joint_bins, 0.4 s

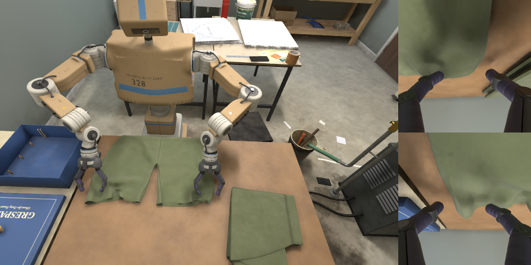R joints 92 25 -98 87 -62 -33 56, 581 -194 834, 61 0 -79, 0 100 0, 64, tips 0 -41 146, 0 40 146. L joints 86 42 -88 91 -59 -32 40, 579 298 835, 61 1 -79, -1 100 0, 64, tips 0 40 146, 0 -40 146. Torso joints 413. Base. Camera 936 232 1630, -66 2 -75, -2 100 4

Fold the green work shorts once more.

120 128 124 123 142 123 118 129 128 128 128 128 128 128 120 127 125 123 142 124 119 129 128 128 128 128 128 128 128 128 128 128
